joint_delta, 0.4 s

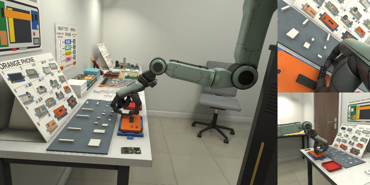R joints -53 -6 103 0 -61 -1, 342 384 35, 1 0 -100, 59 81 0, 17, tips 23 31 129, 23 81 131, 8 54 76, -14 51 68. Torso joints 700. Base. Camera -387 771 376, 82 -50 -27, -50 -86 8

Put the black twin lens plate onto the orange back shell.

R371451543416496645485t500504499i501495498m500500500r500499500 B500500500
